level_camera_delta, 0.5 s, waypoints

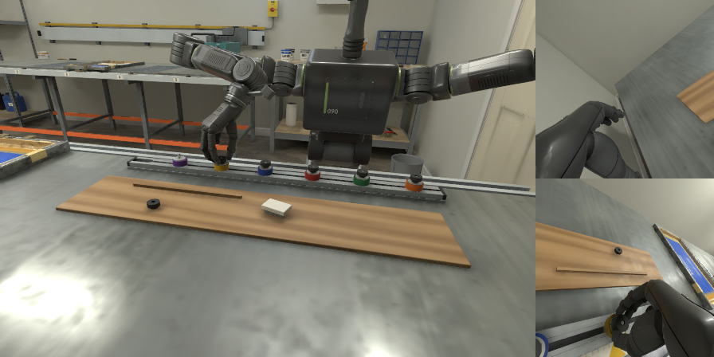R -116 291 751, 0 100 -1, -80 0 -60, 22, tips 15 25 124, 24 61 126, 6 63 125, -10 40 66, -21 39 60. L 562 4 580, 0 100 0, 20 0 98, 96, tips 15 12 123, 21 -106 124, 4 -106 125, -13 -107 122, -28 -104 102. Base. Camera 337, 1 42 91, 100 -2 0

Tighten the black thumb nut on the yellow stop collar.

R500501500501567500480t503524493i498490496m499484494r500500495l501500496 L501500500 B500500500
